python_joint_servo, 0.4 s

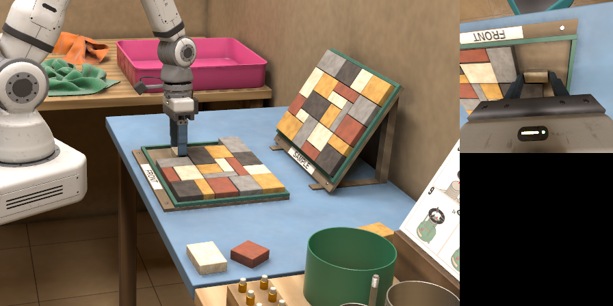R joints 15 21 136 -17 25 24, 398 -119 37, -4 -12 -99, 41 91 -12, 55. Torso joints 423. Camera -619 -1353 661, 64 67 -37, 73 -68 5
arm.servo_j([0.264, 0.366, 2.366, -0.292, 0.436, 0.424])
arm.gripper.move(0.055)
torso.move(0.423)

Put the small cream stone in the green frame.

arm.servo_j([0.286, 0.362, 2.369, -0.331, 0.444, 0.439])
